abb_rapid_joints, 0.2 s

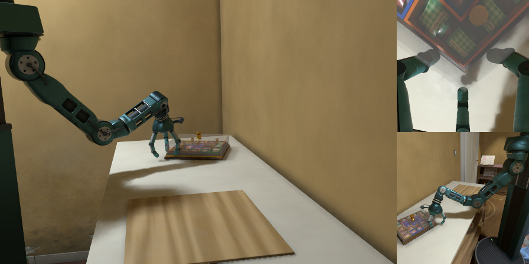R joints 24 37 82 32 -89 130, 595 -172 833, 8 -5 -100, -85 -53 -4, 74, tips 0 -45 153, 40 23 153, -40 23 153. Torso joints 583. Base. Camera -728 -1143 1214, 84 51 -18, 52 -86 -3
MoveAbsJ [24.4,36.8,81.7,31.7,-88.5,130.1], vmax, fine, tool0;
g_MoveTo 74.3;
Set_thumb [0.0,-44.6,152.5];
Set_index [39.9,23.0,152.6];
Set_middle [-39.6,22.8,152.7];
Set_torso [583.5];
Set_base [0.0,0.0,0.0];

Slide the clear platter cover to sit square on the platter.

MoveAbsJ [24.0,35.8,85.6,31.1,-90.0,132.0], vmax, fine, tool0;
g_MoveTo 75.0;
Set_thumb [0.0,-46.3,152.0];
Set_index [38.8,22.2,152.6];
Set_middle [-39.1,22.3,152.8];
Set_base [0.1,0.0,0.0];
